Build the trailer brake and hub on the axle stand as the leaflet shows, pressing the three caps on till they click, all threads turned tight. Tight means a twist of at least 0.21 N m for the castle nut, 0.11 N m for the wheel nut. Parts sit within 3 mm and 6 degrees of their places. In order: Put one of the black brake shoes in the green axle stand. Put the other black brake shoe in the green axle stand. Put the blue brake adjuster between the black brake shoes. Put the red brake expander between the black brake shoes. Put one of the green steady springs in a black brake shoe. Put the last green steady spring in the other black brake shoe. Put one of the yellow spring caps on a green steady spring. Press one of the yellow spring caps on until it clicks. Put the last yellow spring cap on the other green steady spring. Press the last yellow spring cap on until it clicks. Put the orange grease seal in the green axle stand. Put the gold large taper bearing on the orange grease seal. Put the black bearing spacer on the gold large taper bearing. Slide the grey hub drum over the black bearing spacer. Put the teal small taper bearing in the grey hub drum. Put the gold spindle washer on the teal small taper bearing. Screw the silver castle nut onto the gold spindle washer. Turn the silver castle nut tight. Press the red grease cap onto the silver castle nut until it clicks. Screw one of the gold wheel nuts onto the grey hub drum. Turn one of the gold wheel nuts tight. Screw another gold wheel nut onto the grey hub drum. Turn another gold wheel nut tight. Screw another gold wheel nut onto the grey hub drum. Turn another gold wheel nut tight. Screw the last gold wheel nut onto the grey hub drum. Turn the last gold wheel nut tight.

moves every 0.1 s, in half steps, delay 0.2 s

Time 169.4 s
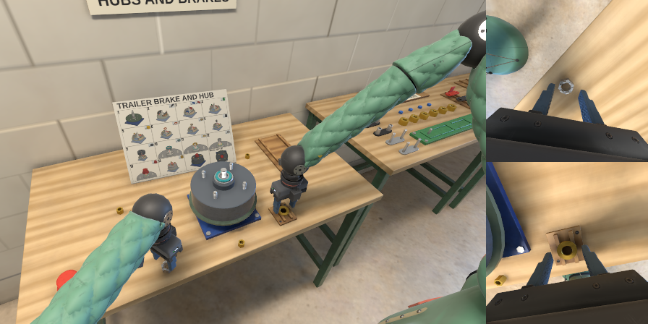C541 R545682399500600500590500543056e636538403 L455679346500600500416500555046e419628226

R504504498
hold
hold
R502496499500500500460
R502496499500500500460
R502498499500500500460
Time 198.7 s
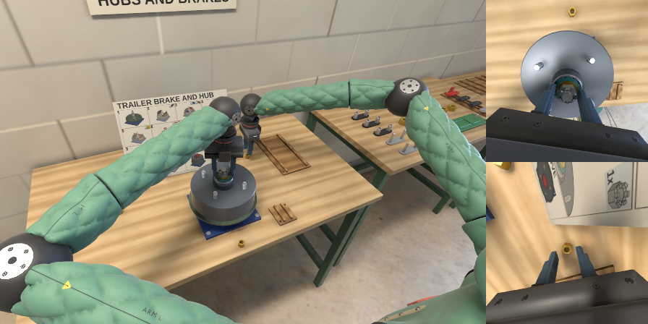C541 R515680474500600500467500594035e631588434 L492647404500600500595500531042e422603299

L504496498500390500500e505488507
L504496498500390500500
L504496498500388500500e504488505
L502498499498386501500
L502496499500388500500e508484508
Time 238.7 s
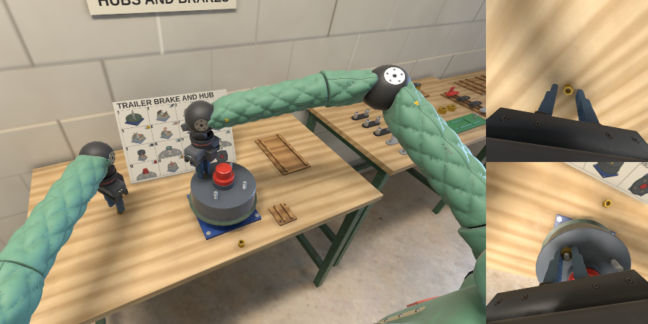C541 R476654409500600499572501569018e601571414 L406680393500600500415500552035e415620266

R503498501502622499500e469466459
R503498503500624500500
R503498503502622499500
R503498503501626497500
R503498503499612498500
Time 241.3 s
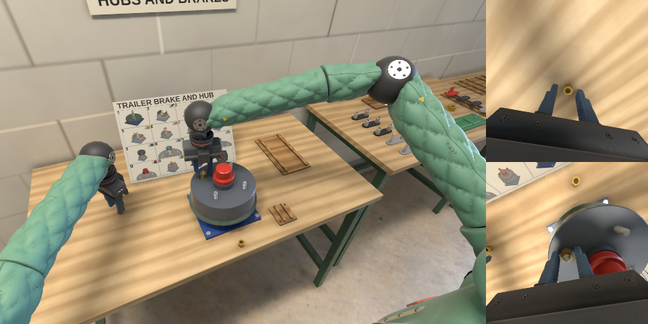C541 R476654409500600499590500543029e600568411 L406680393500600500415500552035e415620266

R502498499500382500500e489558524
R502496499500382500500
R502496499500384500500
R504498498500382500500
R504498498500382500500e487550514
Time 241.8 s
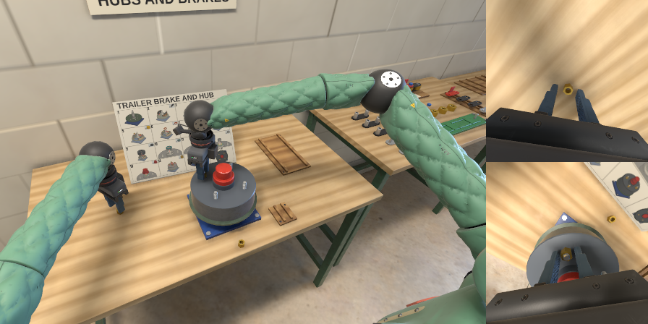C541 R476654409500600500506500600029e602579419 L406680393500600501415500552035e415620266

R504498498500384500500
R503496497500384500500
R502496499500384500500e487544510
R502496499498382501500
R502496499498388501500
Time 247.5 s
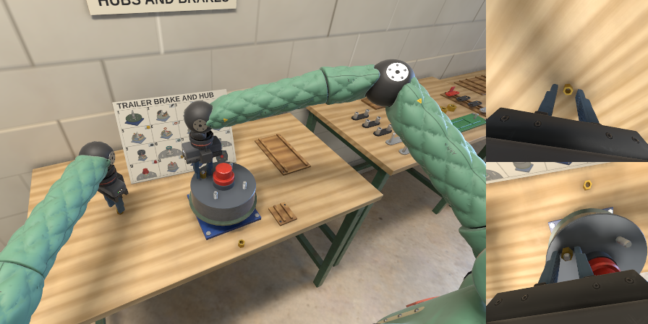C541 R476654409500600500579500562029e601571413 L406679393500600501415500552035e415620266

R504498498498384501500
R504496498499384503500
R502498499501382502500e487552516
R502498499500386500500
R501496497500384500500
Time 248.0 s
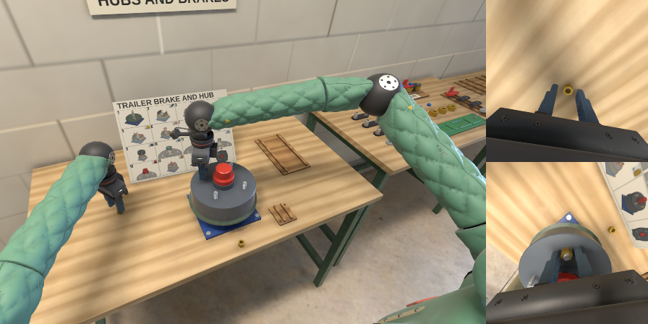C541 R476654409500600500482500598029e602582420 L406680393500600500415500552035e415620266

R504498498500382500500
R504498498501382502500e487542510
R504498498500386500500
R502494499500386500500
R502498499500386500500
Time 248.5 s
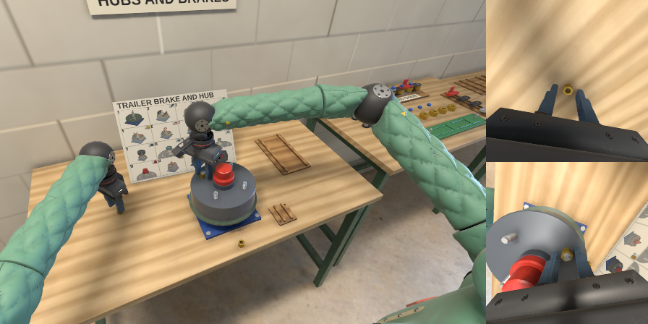C541 R476654409500600500405500533029e602591424 L406679393500600501415500552035e415620266

R502496499500390500500
R504498498500390500500e486532502
R504496498500392500500
R504496498501404502471
R502498499500444500500
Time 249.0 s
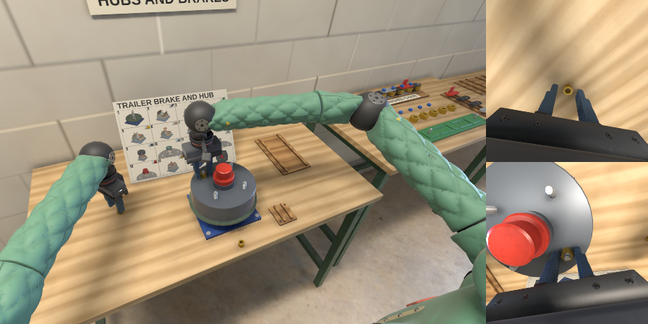C541 R476654409500600500422500437029e602598426 L406680393500600500415500552035e415620266

R502498499500480500500
hold
R502496499500510500500
R504496498500550500500
R504496498500590500500
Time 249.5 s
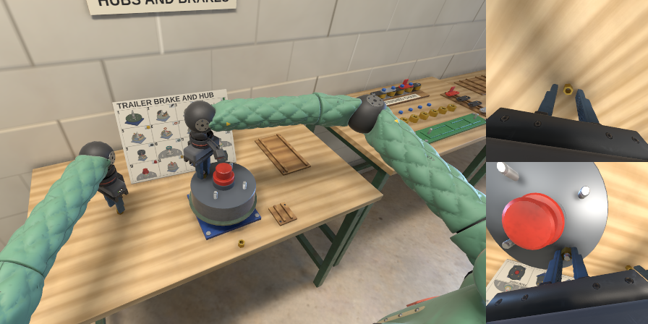C541 R476654409500600499439500421018e602600426 L406680393500600501415500552035e415620266

R504496498500610500500e486484488
R502496499500612500500
R502496499500612500500
R502496499500612500500
R502496499500612500500e485480485
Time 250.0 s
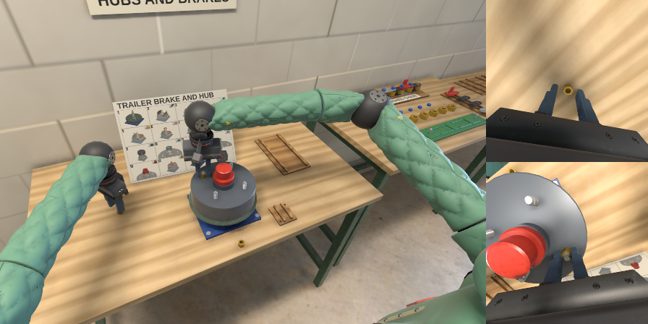C541 R476654409500600499401500511018e602594425 L406679393500600501415500552035e415620266

R502496499500616500500
R502496499500616500500
R502496499500618500500e484476483
R502496499500616500500
R502496499500616500500
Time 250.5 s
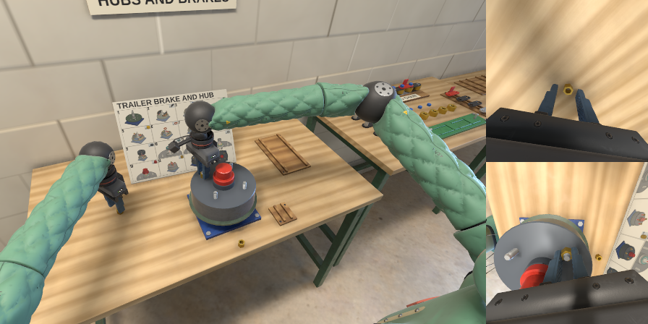C541 R476654409500600499452500588018e602585422 L406679393500600500415500552035e415620266

R502496499500616500500
R502496499499616498500e480472474
R502498499499616498500
R502498499500616500500
R502498499500618500500
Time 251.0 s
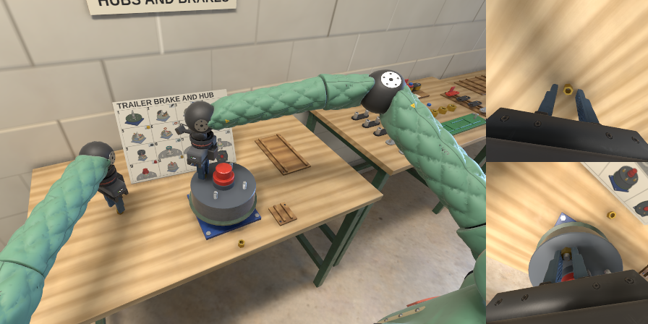C541 R476654409500600499553501585018e601575416 L406680393500600500415500552035e415620266

R502498499500618500500e475470467
R502498499500620500500
R502498499500620500500
R502498499500622500500
R502498499499624498500e467468453
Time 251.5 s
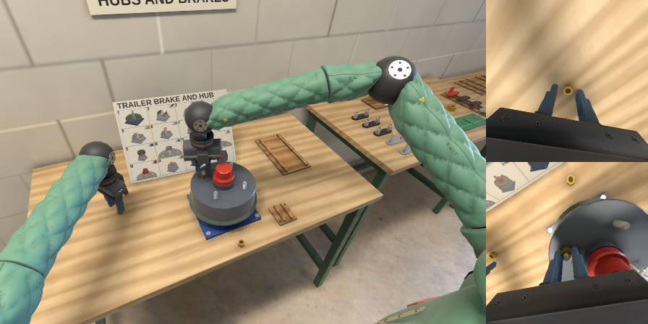C541 R476654409500600500600500492018e599564408 L406679393500600501415500552035e415620266

R502498499499616498500
R502498499500574500500
R502496499502528499500
hold
hold
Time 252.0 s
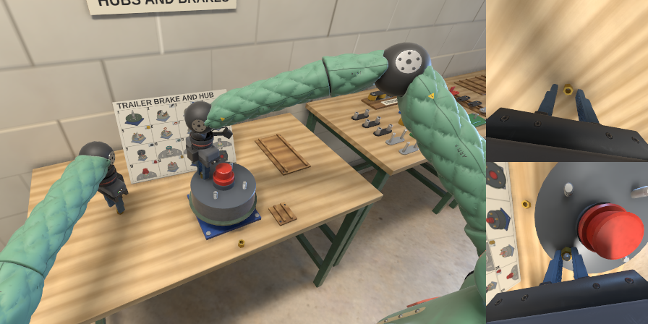C541 R476654409500600500565500424018e596555399 L406680393500600501415500552035e415620266

R504496498500500500500
hold
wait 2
R504496498500456500511
R502496499500414500500
R502496499500390500500
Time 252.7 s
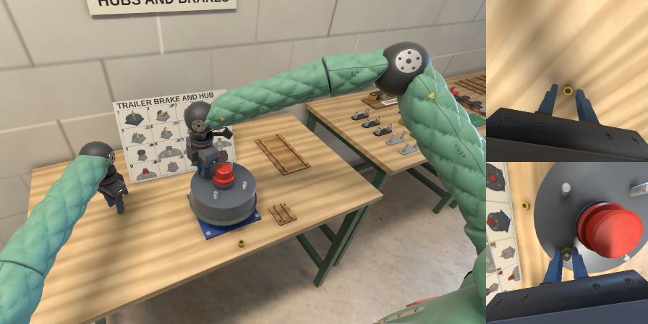C541 R476654409500600500573500431018e596556400 L406679393500600501415500552035e415620266

R502498499500380500500
R504498498500376500500
R504498498500376500500e494562537
R504496498501378502500
R502496499501380502500
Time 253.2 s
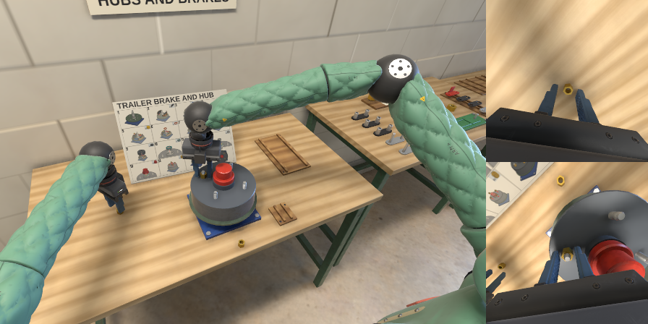C541 R476654409500600500598500519029e600568411 L406680393500600500415500552035e415620266

R502498499500384500500
R502498499500386500500
R504498498500384500500e488552518
R504496498500382500500
R503496497500382500500
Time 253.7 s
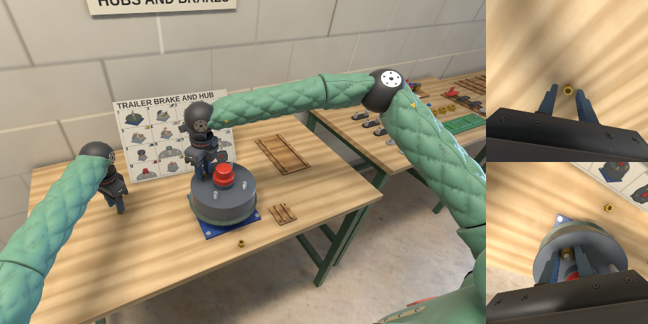C541 R476655409500600500529500596029e602579419 L406680393500600501415500552035e415620266

R503498497500382500500
R502498499500382500500e485548511
R503496501500382500500
R502496499500382500500
R504498498500386500500
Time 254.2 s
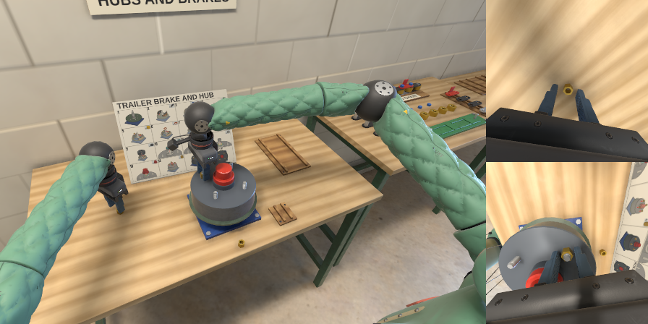C541 R476654409500600500430500571029e602589423 L406680393500600500415500552035e415620266

R504498498500386500500e485536504
R504496498500390500500
R502496499500388500500
R504498498500388500500
R502496499500388500500
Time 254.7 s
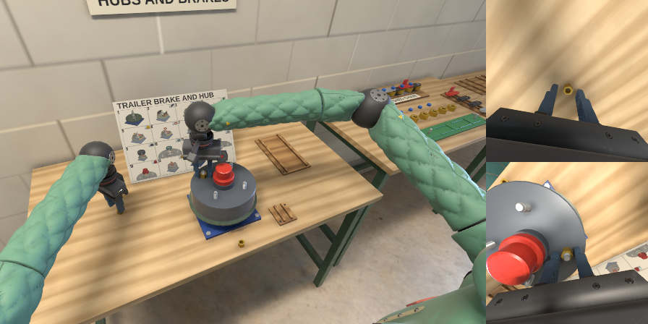C541 R476654409500600500403500477029e602597425 L406679393500600501415500552035e415620266

R502496499500392500500
R504498498500402500471e484526498
R503496497500436500500
hold
R504496498500496500500
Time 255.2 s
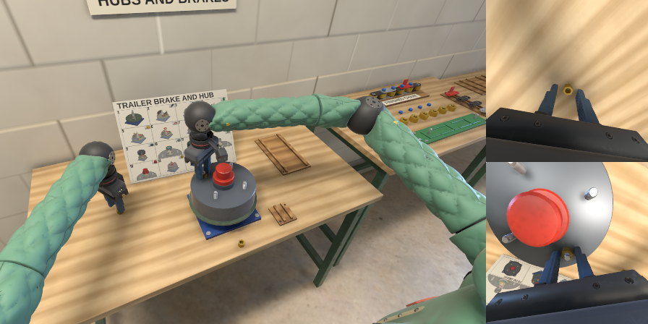C541 R476654409500600500462500408021e602602427 L406680393500600500415500552035e415620266

R504496498500504500500
R504496498500540500500
R504496498500584500500
R504496498500606500500
R504496498500610500500e484486489
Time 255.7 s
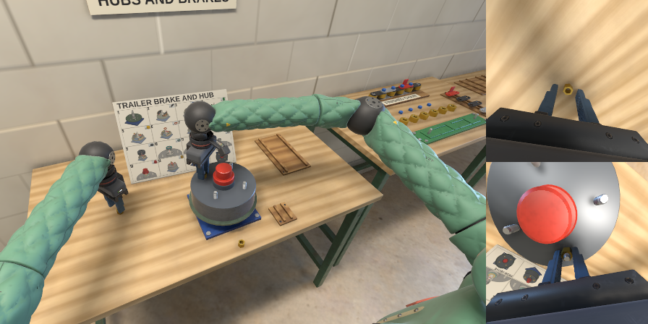C541 R476655409500600500449500414020e602601427 L406680393500600501415500552035e415620266

R504496498500610500500
R504496498500612500500
R504496498500614500500
R502496499500614500500e485480485
R501496497500614500500
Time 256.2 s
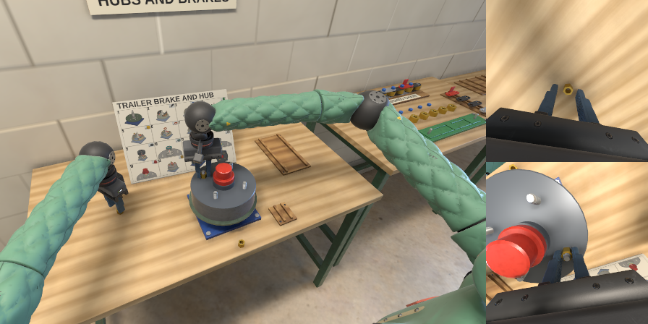C541 R476655409500600500400500499020e602594425 L406680393500600500415500552035e415620266

R501496497500616500500
R502496499500618500500
R502496499500616500500e484476483
R502496499500618500500
R502496499500618500500
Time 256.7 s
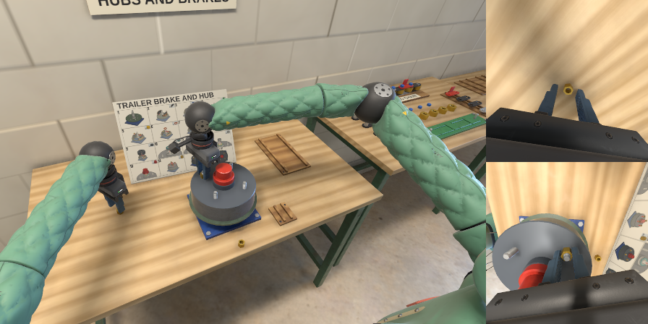C541 R476655409500600500459500591020e602586422 L406679393500600500415500552035e415620266

R502496499500616500500e480476478
R502496499500616500500
R502496499500616500500
R502496499500616500500e477474473
R502496499500618500500
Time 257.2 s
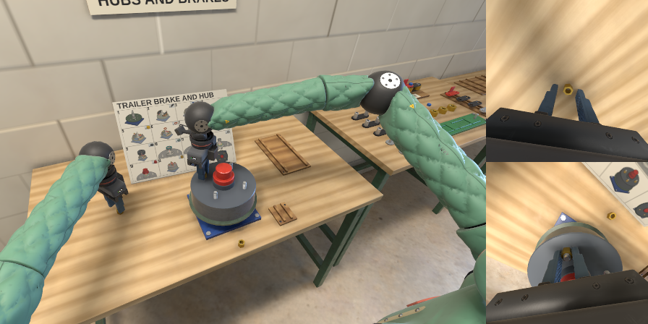C541 R476655409500600500551500586020e601576417 L406679393500600501415500552035e415620266

R502496499500620500500
R502498499500622500500e473468464
R502498499500624500500
R502498499500622500500
R502496499502588499500
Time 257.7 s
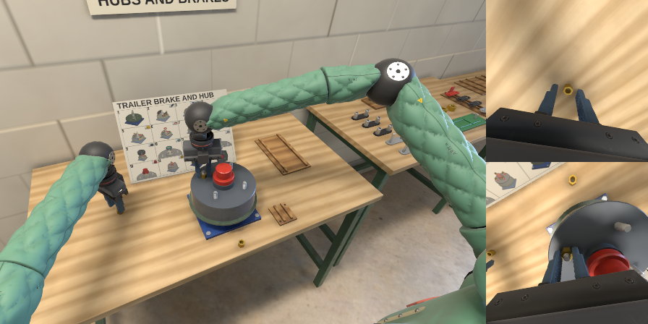C541 R476655409500600499600500495020e599563408 L406679393500600500415500552035e415620266

R502496499502542499500
hold
hold
R502496499500452500510
R502496499500406500509
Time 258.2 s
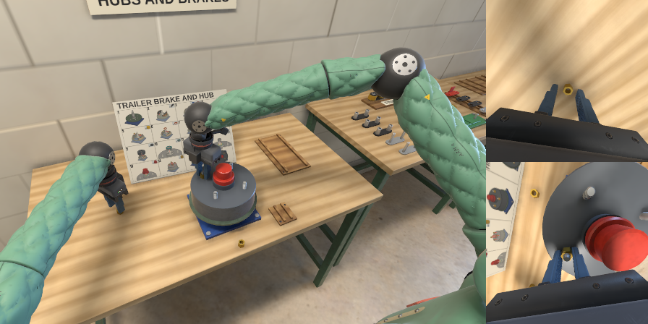C541 R476655409500600500584500446020e597559403 L406680393500600500415500552035e415620266

R504498498498384501500
R504498498500384500500e496560537
R504496500500384500500
R504494498500386500500
R504498498501386502500
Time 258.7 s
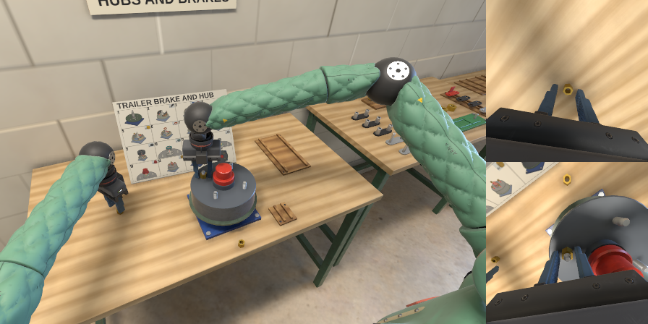C541 R476655409500600500596500528029e600570413 L406680393500600500415500552035e415620266

R502498499501384502500e490554522
R503498501500386500500
R502496499500394500500
R503496497500434500500
R503498497500474500500
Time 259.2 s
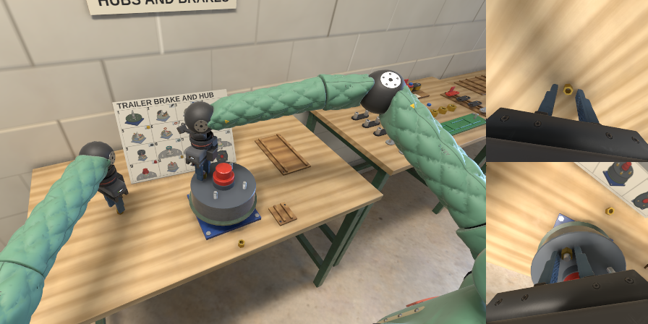C541 R476655409500600500524500597029e602581419 L406680393500600501415500552035e415620266

hold
R504496498500500500471
hold
hold
hold
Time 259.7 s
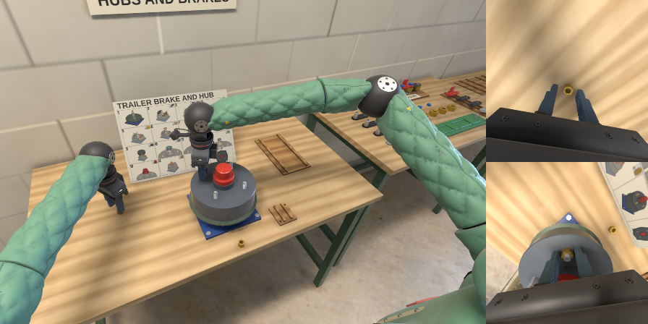C541 R476655409500600500504500600022e602582420 L406679393500600501415500552035e415620266

R502498499500506500500
R502498499500534500500
R502498499500566500500
R502498499500592500500e481480480
R502498499500608500500
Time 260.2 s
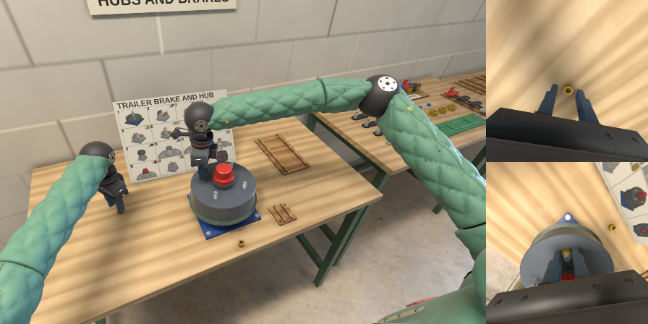C541 R476655409500600500520500598020e602580419 L406679393500600501415500552035e415620266

R502498499500614500500
R502498499500614500500
R502498499500614500500e478470468
R502498499500614500500
R502498499502614499500
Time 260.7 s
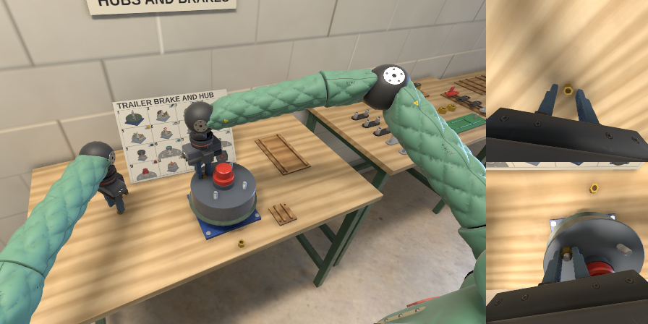C541 R476655409500600499593500537020e600569412 L406680393500600500415500552035e415620266

R502498499502608499500
R502498499500586500500
R504496498498460501500
hold
hold
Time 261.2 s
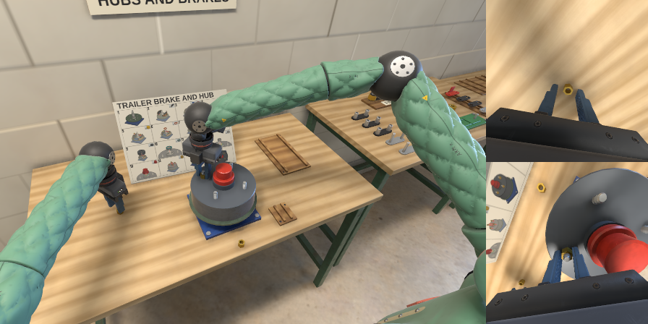C541 R476655409500600500590500456020e598562407 L406680393500600501415500553035e415620266

hold
R502496499
R503496497500500500500
hold
hold
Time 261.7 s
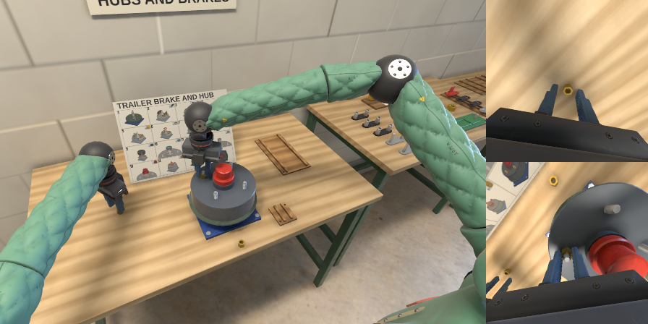C541 R476655409500600499599499484019e599565409 L406679393500600501415500552035e415620266

hold
R504496498500500500510 L503498503500508500500
L504502509500516500500
L503504512500518500500
L503506512500516500500
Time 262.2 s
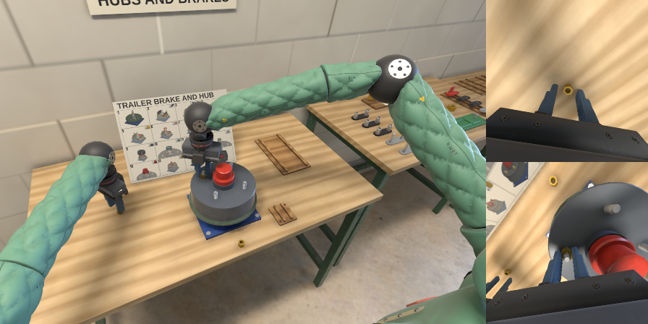C541 R476655409500600499599499484030e599565409 L406680394500600500417500556035e415620267

L503516507501512502500
R504494498 L503526501
R502484499501498502500 L501526497500500500500
R503470501 L502516499
R504452500 L504504500
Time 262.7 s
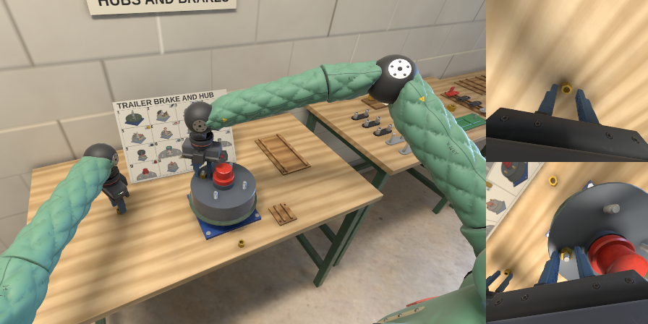C541 R476654409500600499599499484029e600564409 L406685395499600500423499564035e415622269

R506438499500498500500 L504498498500500500465
R519416498500490500500
R537408499502484499500
R568420501500478500500
R595450503500474500500 L504496500
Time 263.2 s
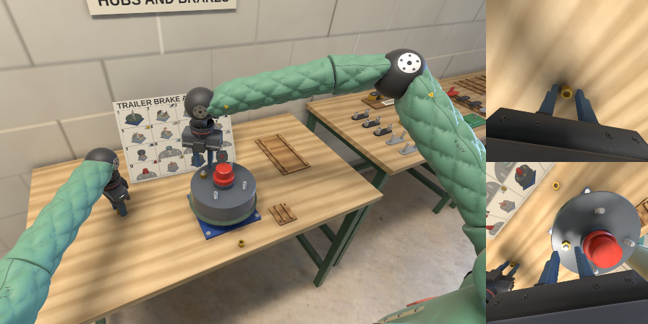C541 R478639409500600499599500489029e606557407 L406687396500600500423500564018e415622269

R609478505500472500500
R613500506500472500500e586498533
R615514505500470500500
R612520502500470500500 L501494497
R610528503499470498500 L506476498500496500500
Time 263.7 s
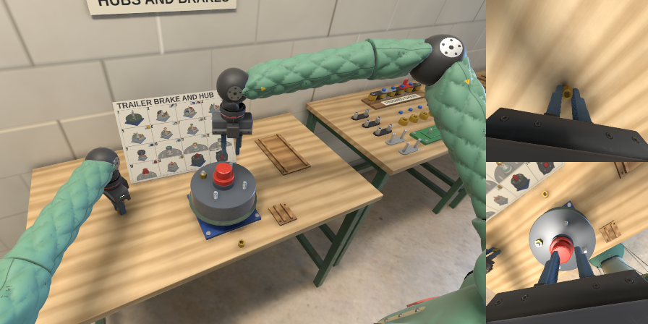C541 R504631410499600500599501513029e632552414 L406687396500600500423500564018e415622269

R608532504499470498500 L513454499500490500500e502484514
R609536505500468500500 L539436500501474502500
R608536504502470499500 L566426502500458500500
R608540504502470499500e582532524 L586422502500446500500
R603542501500472500500e579534521 L590428503500442500500
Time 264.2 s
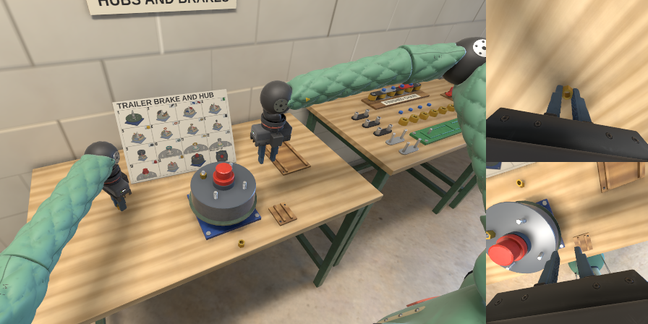C541 R532640411499600500591501541029e659557422 L412678396500600501415499553018e415618268

R599548503499472498500e579540521 L593434504499438498500
R596550505499474498500e573544519 L593436504499436498500
R584550503500478500500e565542515 L593440504499434498500
R571548502500484500500 L592440502500434500500
R548536499500488500500 L592444502500434500500
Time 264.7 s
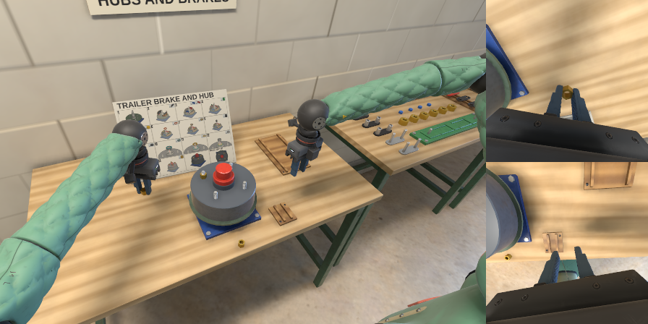C541 R558653413500600500578500562029e682566426 L435660397499600501400499500018e416612272

R523526499 L590448503499434498500e509468535
R511514500500496500500 L590448503499432498500
R504506500 L589450503500434500500
L593452504500436500500
L595452503502434499500e515464546
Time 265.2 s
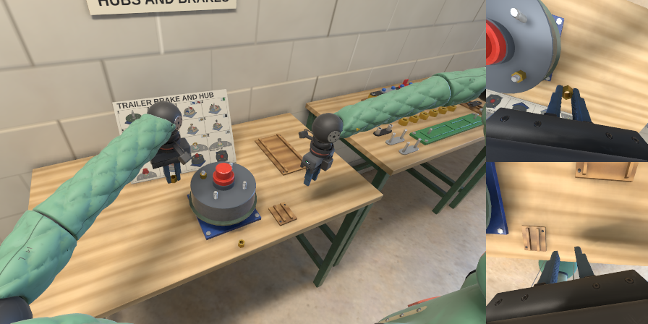C541 R566661413499600500573500568029e688570427 L459647398499600500418500442018e418604280

L597456502501434497500e519458549
L601458502499434498500
L608462504500434500500
L613470504500434500500
L611492505500436500500e529460564
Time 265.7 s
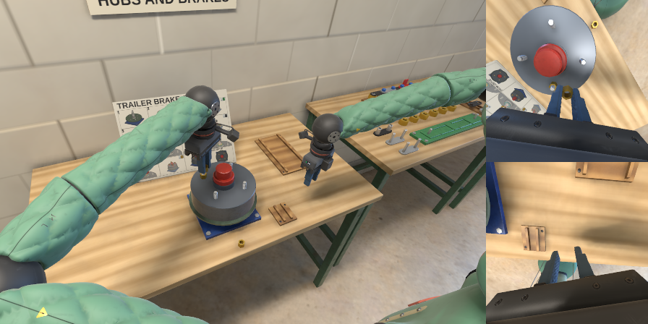C541 R566661413499600500573500568029e687570427 L484636399500600500465500406018e423593291

L602516504499442498500e528468560
L575542503502450499500e519488549
L544558501502462499500e509510535
L519554498500476500500e501518523
L506536498e498518516
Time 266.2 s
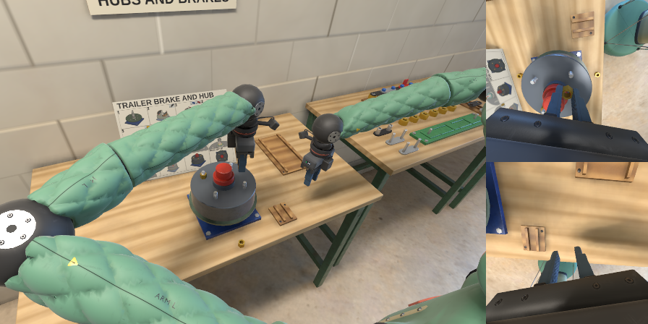C541 R567661413499600500573500568029e687570427 L508640400499600500516501401018e428586303

L502518499e498510510
hold
L502498499500500500500
hold
hold
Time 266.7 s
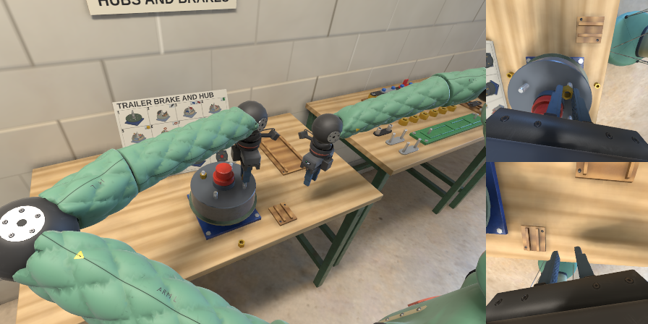C541 R566661413499600500573500568029e687570427 L509647400500600500523500403018e428588304

hold
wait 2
L504496494
L504496489
L504498489
L504504494
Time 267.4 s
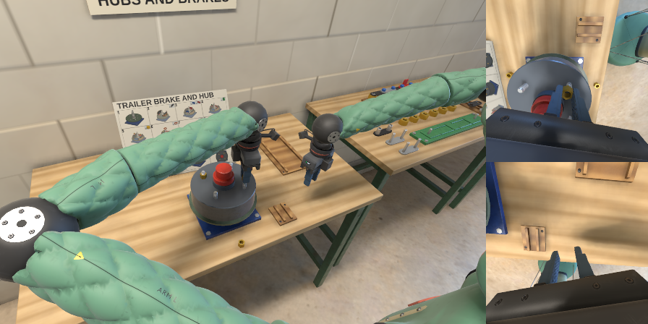C541 R566661413499600500573500568029e687570427 L509647399500600500523500403018e428588303

L503508497
L504508498
L504508498
L504508498
L504510498
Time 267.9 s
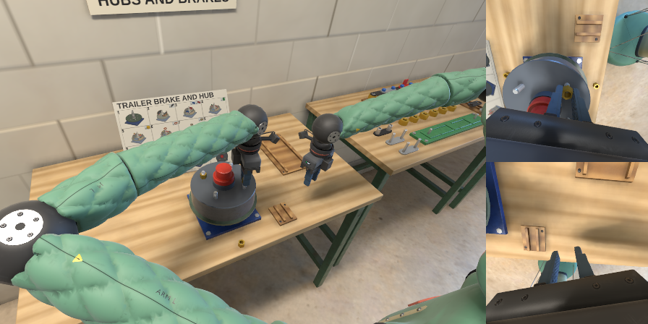C541 R566661413499600500573500568029e687570427 L509649398499600500523500403018e428589303

L504510498
L504508498
L504508498
L504508500
L504508500
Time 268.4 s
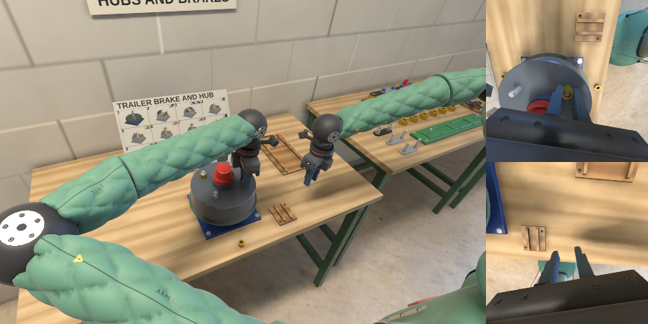C541 R566661413499600500573500568029e687570427 L509652398499600500523500403018e427590303

L504506500
hold
hold
L504500498500532500500
L504500498500566500500e498516510
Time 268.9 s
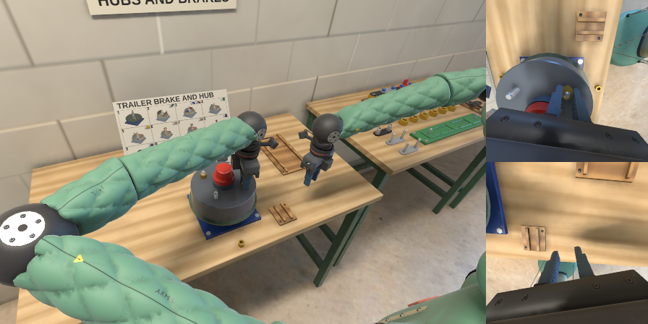C541 R566661413499600500573500568029e687570427 L509654398499600500523500403018e427591304

L504500498500590500500
L506500498500604500500e497524512
L506500498500612500500
L506500498500612500500e498520512
L506500498500612500500
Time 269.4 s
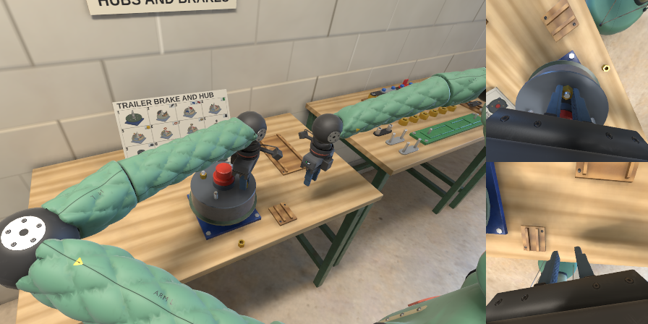C541 R566661413499600500573500568029e687570427 L509654399500600501446500416018e426595304

L506500498500614500500
L506500498500614500500e497526514
L503500497500612500500
L503500497500614500500e498524512
L503500497501614502500
